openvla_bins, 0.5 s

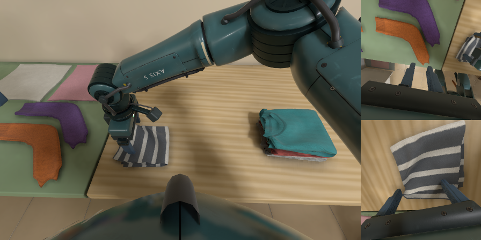R -139 43 505, 0 54 84, 0 84 -54, 95. L -372 -43 329, -1 68 74, 100 8 -5, 28. Base. Head 0 48. Camera 430, 0 -67 -74

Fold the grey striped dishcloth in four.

128 122 125 127 128 128 222 128 128 128 128 128 128 66 128 128 128 128 128
